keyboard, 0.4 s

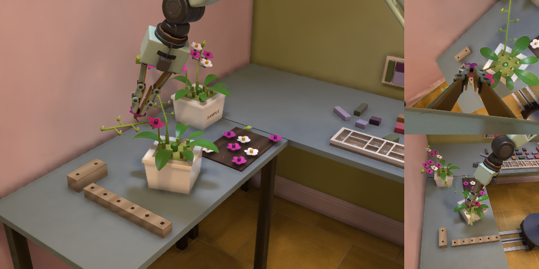R -180 619 1290, -40 91 13, 91 37 18, 11. Camera 921, 0 49 87, 100 -1 0

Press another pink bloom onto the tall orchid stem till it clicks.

> a2 f5 w1 z15
